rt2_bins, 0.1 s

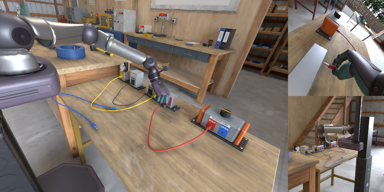R 594 -206 48, 4 -1 -100, -9 -100 0, 8, tips 14 36 124, 23 59 125, 6 58 126, -10 42 56, -22 42 51. Base. Camera 53 -588 460, 62 61 -49, 73 -68 9

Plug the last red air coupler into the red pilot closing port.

0 130 128 128 128 128 128 255 128 128 128 128 128 128 128 128 128 128 128 128 128 128 128 128 128 128
